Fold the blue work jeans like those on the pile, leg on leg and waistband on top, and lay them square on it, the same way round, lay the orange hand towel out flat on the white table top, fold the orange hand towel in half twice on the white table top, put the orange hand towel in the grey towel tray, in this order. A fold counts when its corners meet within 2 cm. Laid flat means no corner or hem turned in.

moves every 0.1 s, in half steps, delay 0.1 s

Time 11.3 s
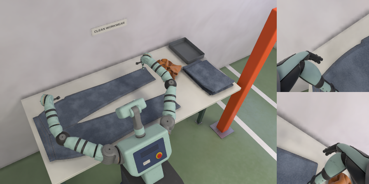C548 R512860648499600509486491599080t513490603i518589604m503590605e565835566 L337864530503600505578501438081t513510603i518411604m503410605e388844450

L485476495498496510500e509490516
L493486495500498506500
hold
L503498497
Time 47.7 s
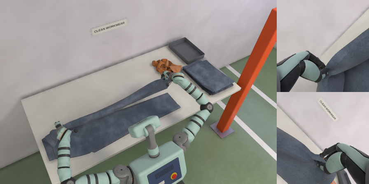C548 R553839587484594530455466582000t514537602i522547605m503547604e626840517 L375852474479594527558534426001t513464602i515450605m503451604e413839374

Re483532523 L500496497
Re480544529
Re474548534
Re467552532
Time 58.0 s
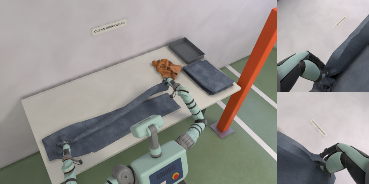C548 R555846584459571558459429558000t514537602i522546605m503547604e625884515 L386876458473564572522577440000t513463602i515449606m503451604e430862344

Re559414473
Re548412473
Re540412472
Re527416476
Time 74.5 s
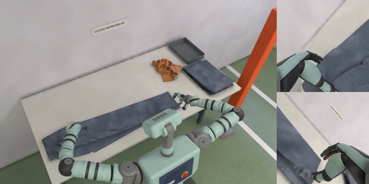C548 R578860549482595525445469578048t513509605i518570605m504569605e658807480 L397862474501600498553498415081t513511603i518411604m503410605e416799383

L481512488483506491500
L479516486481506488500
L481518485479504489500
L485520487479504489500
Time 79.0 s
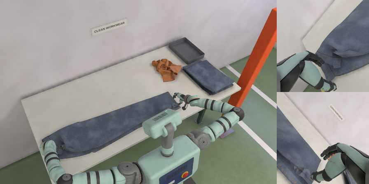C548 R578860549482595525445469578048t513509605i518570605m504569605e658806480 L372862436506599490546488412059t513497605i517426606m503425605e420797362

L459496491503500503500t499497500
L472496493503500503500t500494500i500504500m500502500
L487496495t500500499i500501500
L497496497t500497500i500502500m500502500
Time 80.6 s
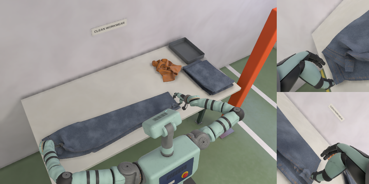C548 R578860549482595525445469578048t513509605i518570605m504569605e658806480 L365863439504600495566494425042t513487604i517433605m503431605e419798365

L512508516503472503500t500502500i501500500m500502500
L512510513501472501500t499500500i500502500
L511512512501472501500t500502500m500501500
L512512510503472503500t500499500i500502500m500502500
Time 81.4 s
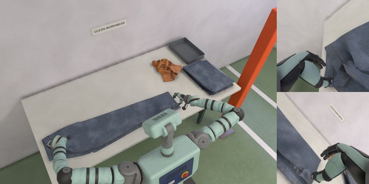C548 R578860549482595525445469578048t513509605i518570605m504569605e658806480 L370869446501600499591499459034t513482604i518438605m503435605e418799371

L515520508501472501500t500501500i500501500
L515522508501474501500t500498500i500503500m500501500
L514528506501476501500t500501500i500499500m500502500
L513534505500478500500i500499500m500502500
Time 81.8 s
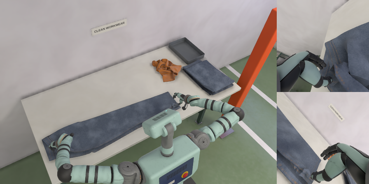C548 R578860549482595525445469578048t513509605i518570605m504569605e658806480 L373875448500600500598500479032t513482604i518439606m503436605e417801376

L507532502500488500500t500501500i500499500m500502500
L503528500500496500500
L501520499
L500512497
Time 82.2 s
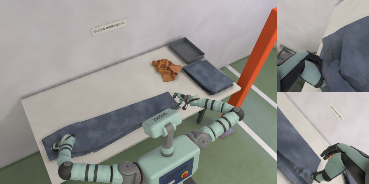C548 R578860549482595525445469578048t513509605i518570605m504569605e658806480 L374882449500600500599500487032t513483604i518438606m503438605e416804381

L500504497
L501500499
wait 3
Lt500498500i500502500m500502500
Lt500495499i500504499
Lt501489498i500508498m500503499
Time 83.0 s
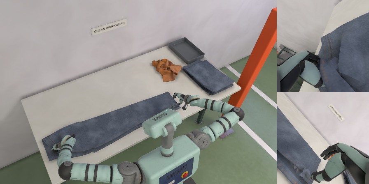C548 R578860549482595525445469578048t513509605i518570605m504569605e658806480 L374884449500600500599500487031t513482604i518438606m503439605e416805381

Lt501486497i500510498m500504499
Lt501487497i500509498m500505499
Lt501490497i500508498m500505499
Lt500494499
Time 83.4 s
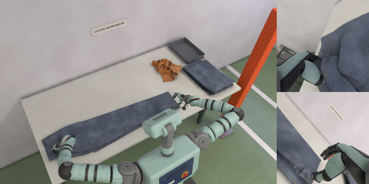C548 R578860549482595525445469578048t513509605i518570605m504569605e658806480 L374884449500600500599500487012t514470602i518448604m503443604e416805381

Li500503500m500503500
Lt500496500i499504500m500503500
Lt500496499i499505499m500503500
Lt500495499i500506499m500503500
Lm500503500
L500498497t500493498i500506498m500503499
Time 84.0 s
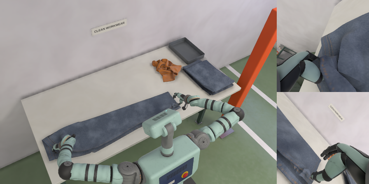C548 R578860549482595525445469578048t513509605i518570605m504569605e658806480 L374884449500600500599500487003t514466602i518451604m503449604e416805381

Lt501492497i499507498m500504499
Lt500493498
Lt501492497i500508498
Lt501487495i500510496m500504499
Lt502484493i499513495m500505498
Lt502481491i499515494m500506498
hold
Lt502482492
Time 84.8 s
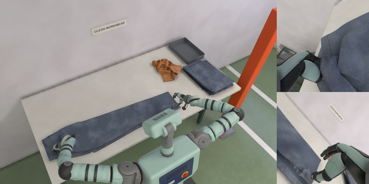C548 R578860549482595525445469578048t513509605i518570605m504569605e658806480 L374884449500600500599500487000t514465603i519453605m503454603e416805381

Lt501483493i497513495
Lt500485494i497512495m501503499
Lt500486495i497511496
Lt501489496i499511496m501502500
Lt500491497i498509497m500501500
Lt500493497
Lt500494498i499507498
Lt500496499i500506498m500500501
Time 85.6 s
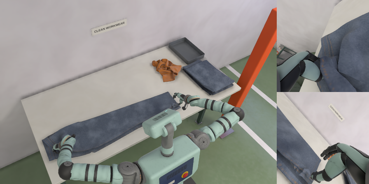C548 R578860549482595525445469578048t513509605i518570605m504569605e658806480 L374884449500600500599500487000t513466604i518453606m504455604e416805381

Lt500496499i500505498
Lt500497499
L500496497500502500500t500498500i500504499
L499490496500506500500t500499500i500503499m500499500
L497484494500508500500
L496482493500512500500
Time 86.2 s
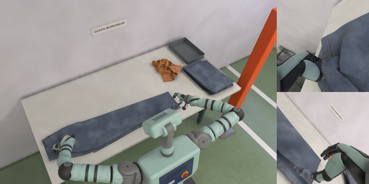C548 R578860549482595525445469578048t513509605i518570605m504569605e658806480 L374882448500600500599500484002t513467604i518453606m503453605e416805380

L496488493500516500500t500499500
L493492490500516500500e500494492
L493494490501518499500i499502500e502492487
L492496488501518499500
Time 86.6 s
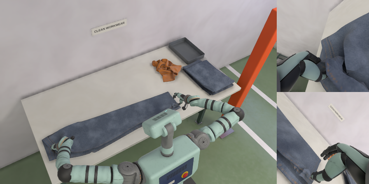C548 R578860549482595525445469578048t513509605i518570605m504569605e658806480 L372881447500600499596500473003t513468605i518453605m503453605e416803377

L491496487500518500500
L491496487501518501500m500501500
L491496487501518501500
L491496487500520500500
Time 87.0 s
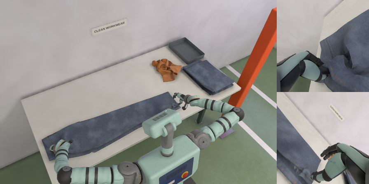C548 R578860549482595525445469578048t513509605i518570605m504569605e658806480 L370880444500600500591500459003t513469605i517453606m503453605e417802373

L492498488500518500500
L492498488500514500500
L493496490500510500500
L496496493500506500500
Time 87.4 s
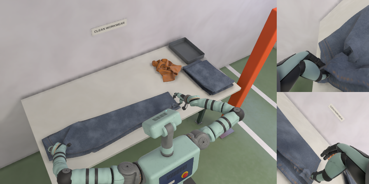C548 R578860549482595525445469578048t513509605i518570605m504569605e658806480 L368880442500600500586500448003t513469605i517453606m503453605e417802370

hold
hold
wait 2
L500496497500504500500
L499496496500506500500
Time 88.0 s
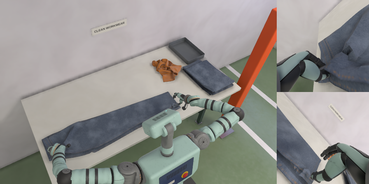C548 R578860549482595525445469578048t513509605i518570605m504569605e658806480 L368880442500600500585500447003t513469605i517453606m503453605e417802370

L496496493500508500500
L495496491500512500500
L496498490500514500500
L496498490500516500500
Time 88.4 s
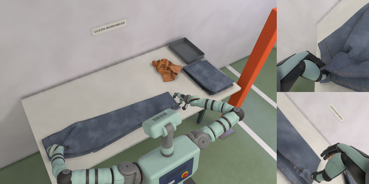C548 R578860549482595525445469578048t513509605i518570605m504569605e658806480 L367880441500600500581500441003t513469605i517453606m503453605e417802369

L495496488501516499500
L495496488501516499500
L493496490500516500500
L493496490500516500500
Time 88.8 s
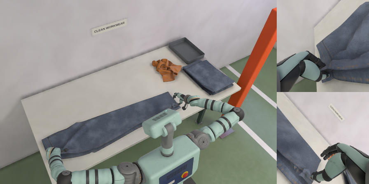C548 R578860549482595525445469578048t513509605i518570605m504569605e658806480 L366880439500600500573500431003t513469605i517453606m503453605e418802367

L495496488500518500500
L494496487500516500500
L493496490500514500500
L495498491500512500500
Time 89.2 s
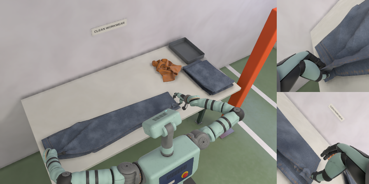C548 R578860549482595525445469578048t513509605i518570605m504569605e658806480 L364880437500600500563500423003t514469605i517453606m503453605e418803366

L496496493500510500500
L499496493500506500500
L500496494500504500500
L500498497
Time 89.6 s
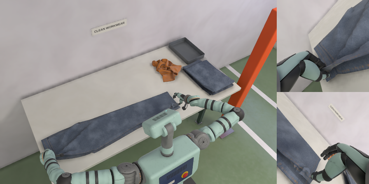C548 R578860549482595525445469578048t513509605i518570605m504569605e658806480 L363880436500600500557500418003t514469605i517453606m503453605e418804365

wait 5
Li500502499
Lt499499499
Lt499502500i500498500m500497500
L500498497500502500500t499501500i500499500m500498500
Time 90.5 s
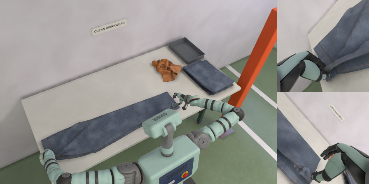C548 R578860549482595525445469578048t513509605i518570605m504569605e658806480 L363880436500600500557500418003t514469605i517453606m503453605e418804365

Lt499507500i500493500m500493500
L501498499t500502499i500497499m500498500
L503498500501502501500t500506499i500493499m500494500
Lt500501500i500499500m500499500
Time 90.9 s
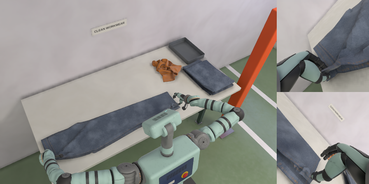C548 R578860549482595525445469578048t513509605i518570605m504569605e658806480 L363880435500600500556500417012t513473605i517448606m503448605e418804365

Lt500507500i500494500m500494500
L501498499t500503500i500498500m500497500
L501498499500502500500t500508500i500493500m500492500
L501498499t500502500i500498500m500498500
